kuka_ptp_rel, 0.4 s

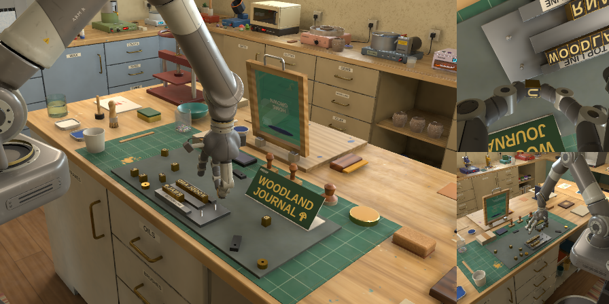R joints 23 40 2 110 -6 34 -87, 542 -181 80, 3 4 -100, 59 80 5, 15, tips 0 -21 175, 30 99 175, 0 18 177, -30 98 175. Torso joints 877. Base. Camera -332 -832 693, 74 53 -42, 59 -81 2

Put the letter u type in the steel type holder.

PTP_REL {A1 -15.73, A2 -4.55, A3 -11.07, A4 11.08, A5 15.58, A6 -7.70, A7 40.26}
GRIP(0.6)
